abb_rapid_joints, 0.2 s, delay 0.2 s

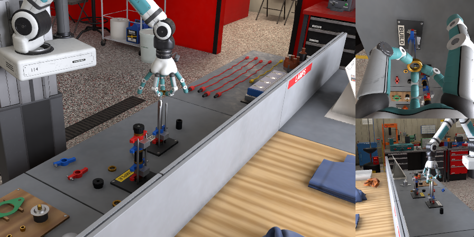R joints -38 29 107 0 43 73, 464 319 1053, 1 1 -100, 83 -56 1, 27, tips 0 -21 132, 91 -29 145, 13 17 132, -13 17 132, -90 -29 145. Torso joints 812. Camera 1576 -612 1670, -66 60 -44, 65 75 5
MoveAbsJ [-38.4,29.4,106.9,-0.1,42.8,72.9], vmax, fine, tool0;
g_MoveTo 26.8;
Set_thumb [0.0,-21.3,132.0];
Set_index [90.7,-29.2,144.8];
Set_middle [12.9,17.1,132.1];
Set_ring [-12.6,17.4,132.1];
Set_little [-89.6,-29.1,145.1];
Set_torso [812.4];

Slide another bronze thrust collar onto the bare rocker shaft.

MoveAbsJ [-38.6,29.3,107.7,-0.1,43.4,71.9], vmax, fine, tool0;
g_MoveTo 12.0;
Set_thumb [0.0,-17.6,129.9];
Set_index [90.7,-29.1,144.9];
Set_middle [11.0,14.5,130.5];
Set_ring [-10.7,14.6,130.5];
Set_little [-89.3,-28.9,145.2];
